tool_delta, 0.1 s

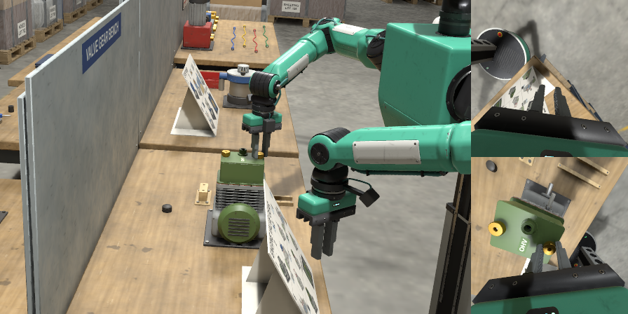R 112 679 1946, 0 100 0, 84 0 54, 25. L 204 614 1209, 1 100 0, -81 1 -58, 19. Base. Camera 933, 2 34 94, 100 -6 0

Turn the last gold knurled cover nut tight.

R500499500500500556476 L500500500 B500500500
